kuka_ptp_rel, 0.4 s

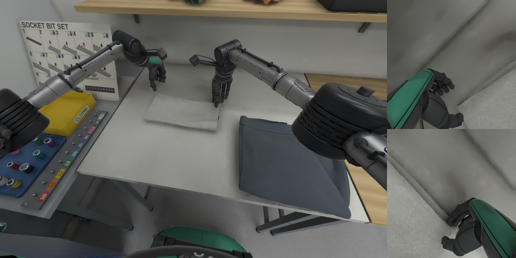R joints 84 -3 -79 34 65 -72 32, 629 16 839, -37 -4 -93, 92 10 -38, 29, tips 15 24 124, 21 68 125, 4 67 125, -13 68 122, -28 70 109. L joints 71 43 -61 72 59 -63 18, 660 267 881, -7 1 -100, -99 14 7, 54, tips 15 -13 124, 21 -81 125, 4 -81 125, -13 -82 122, -28 -84 109. Torso joints 242. Base. Head 10 45. Camera 134 14 1286, 60 12 -79, 17 -98 -2

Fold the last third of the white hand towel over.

R: PTP_REL {A1 -0.07, A2 -0.22, A3 -0.01, A4 -0.41, A5 -0.02, A6 0.16, A7 -0.16}
R: GRIP(26.1)
R: SET_thumb({thumb_x 0.1, thumb_y 0.0, thumb_z 0.0})
R: SET_index({index_x 0.0, index_y -1.9, index_z -0.1})
R: SET_middle({middle_x 0.0, middle_y 0.9, middle_z -0.1})
R: SET_little({little_x -0.1, little_y -0.8, little_z 0.0})
L: GRIP(54.1)
